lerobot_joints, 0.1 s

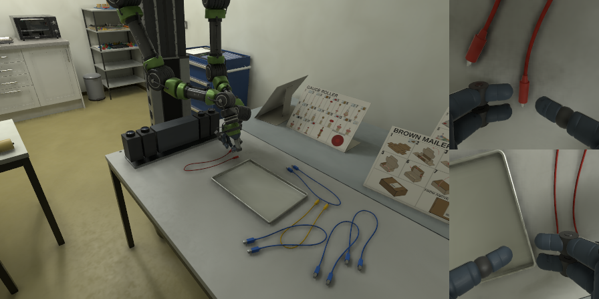R joints -35 19 70 -16 -60 -142, 532 84 851, -14 6 -99, -99 -6 14, 22, tips 0 -20 129, 12 19 130, -12 19 130. L joints -4 -3 79 19 -108 38, 361 181 745, 1 9 -100, -84 -54 -5, 22, tips 0 20 129, 12 -19 131, -12 -19 130. Torso joints 726. Base. Camera 1433 -453 1479, -75 42 -51, 47 88 3
{"right_j1.pos": -34.8, "right_j2.pos": 19.3, "right_j3.pos": 69.6, "right_j4.pos": -15.7, "right_j5.pos": -60.0, "right_j6.pos": -142.4, "right_grip.pos": 17, "right_thumb_x.pos": 0.0, "right_thumb_y.pos": -20.2, "right_thumb_z.pos": 129.4, "right_index_x.pos": 11.5, "right_index_y.pos": 18.6, "right_index_z.pos": 130.4, "right_middle_x.pos": -11.5, "right_middle_y.pos": 19.1, "right_middle_z.pos": 130.4, "left_j1.pos": -3.7, "left_j2.pos": -3.3, "left_j3.pos": 79.3, "left_j4.pos": 19.1, "left_j5.pos": -108.0, "left_j6.pos": 38.4, "left_grip.pos": 17, "left_thumb_x.pos": 0.0, "left_thumb_y.pos": 19.7, "left_thumb_z.pos": 129.5, "left_index_x.pos": 11.5, "left_index_y.pos": -19.3, "left_index_z.pos": 130.6, "left_middle_x.pos": -11.5, "left_middle_y.pos": -18.9, "left_middle_z.pos": 130.4, "t1.pos": 726.3, "forward.pos": 0.0, "left.pos": 0.0, "turn_left.pos": 0.0}

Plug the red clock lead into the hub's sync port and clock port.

{"right_j1.pos": -34.8, "right_j2.pos": 19.3, "right_j3.pos": 69.6, "right_j4.pos": -15.7, "right_j5.pos": -60.0, "right_j6.pos": -142.4, "right_grip.pos": 17, "right_thumb_x.pos": 0.0, "right_thumb_y.pos": -20.4, "right_thumb_z.pos": 129.5, "right_index_x.pos": 11.5, "right_index_y.pos": 18.7, "right_index_z.pos": 130.3, "right_middle_x.pos": -11.5, "right_middle_y.pos": 18.9, "right_middle_z.pos": 130.3, "left_j1.pos": -3.5, "left_j2.pos": -1.6, "left_j3.pos": 73.7, "left_j4.pos": 18.9, "left_j5.pos": -104.6, "left_j6.pos": 37.3, "left_grip.pos": 17, "left_thumb_x.pos": 0.0, "left_thumb_y.pos": 19.5, "left_thumb_z.pos": 129.8, "left_index_x.pos": 11.5, "left_index_y.pos": -19.2, "left_index_z.pos": 130.7, "left_middle_x.pos": -11.5, "left_middle_y.pos": -19.5, "left_middle_z.pos": 130.5, "t1.pos": 726.3, "forward.pos": -0.2, "left.pos": 0.1, "turn_left.pos": 0.0}
